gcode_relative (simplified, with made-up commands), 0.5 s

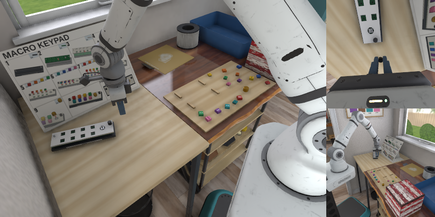R 600 -5 72, 1 0 -100, 71 -70 1, 13. Base. Camera 202 366 577, 37 -61 -70, -87 -49 -4

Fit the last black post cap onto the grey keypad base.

G91 G1 X80.2 Y89.7 Z1.2 A0.0 B0.0 C0.0 S0.0
